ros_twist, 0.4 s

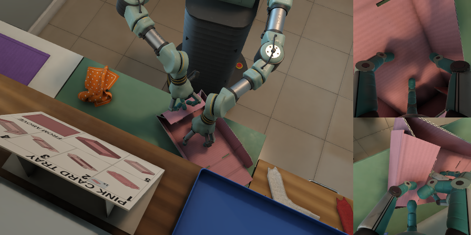R 610 -27 84, 23 25 -94, 81 49 33, 12, tips 0 4 144, 17 10 108, -16 9 108. L 705 47 25, 25 -19 -95, 73 -61 31, 79, tips 0 50 147, 44 -25 146, -37 -22 146. Base. Camera 1122 56 1191, -38 -8 -92, -28 96 3

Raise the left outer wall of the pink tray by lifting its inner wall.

right_twist: {linear: {x: -0.002, y: -0.003, z: 0.007}, angular: {x: 0.00, y: 0.00, z: 0.00}}
right_gripper: {position: 0.012}
right_thumb: {thumb_x: 0.000, thumb_y: -0.013, thumb_z: 0.007}
right_index: {index_x: 0.000, index_y: 0.000, index_z: 0.000}
right_middle: {middle_x: 0.000, middle_y: 0.000, middle_z: 0.000}
left_twist: {linear: {x: -0.001, y: -0.001, z: -0.003}, angular: {x: 0.00, y: 0.00, z: 0.00}}
left_gripper: {position: 0.089}
left_thumb: {thumb_x: 0.000, thumb_y: 0.000, thumb_z: 0.000}
left_index: {index_x: -0.004, index_y: -0.003, index_z: 0.001}
left_middle: {middle_x: -0.024, middle_y: -0.010, middle_z: 0.004}
cmd_vel: {linear: {x: 0.000, y: 0.000}, angular: {z: 0.000}}
